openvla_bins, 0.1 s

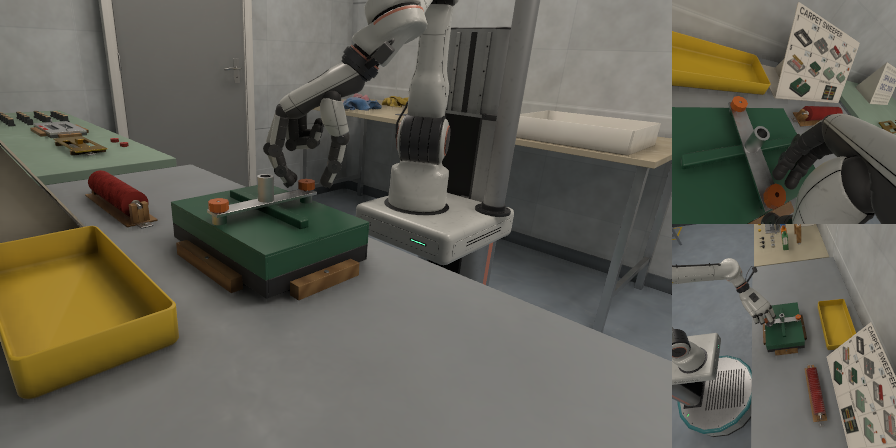R -49 -85 794, -3 94 34, -100 -6 8, 42, tips 21 34 176, 33 98 177, 9 98 178, -14 57 93, -30 56 84. Camera 1145, 4 -93 -35

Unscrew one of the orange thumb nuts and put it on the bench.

128 128 128 127 166 143 80 128 128 128 128 128 128 128 128 128 128 128 128 128 128 128
